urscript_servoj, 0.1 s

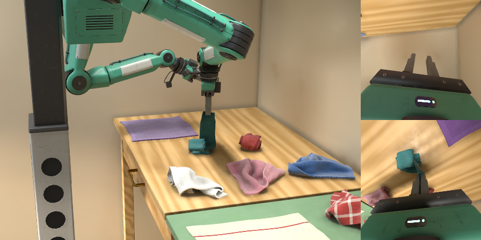R joints 64 6 -103 85 64 -75 -71, 467 76 281, -1 -2 -100, 39 92 -2, 2. L joints -14 0 10 115 19 -41 147, 541 306 348, 88 -4 -46, 17 96 23, 30. Torso joints 884. Base. Camera -136 -1748 846, 25 92 -30, 97 -26 0
servoj([1.1116, 0.1019, -1.8014, 1.4918, 1.1226, -1.3017, -1.2372]) # right
rq_move(249) # right
servoj([-0.2444, 0.0065, 0.1730, 2.0105, 0.3316, -0.7089, 2.5675]) # left
rq_move(184) # left
set_torso([0.884])
set_base([0.000, 0.000, 0.0000])

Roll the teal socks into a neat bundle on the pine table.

servoj([1.1386, 0.0909, -1.7741, 1.5101, 1.1486, -1.3415, -1.2130]) # right
rq_move(248) # right
set_base([0.000, 0.000, 0.0002])
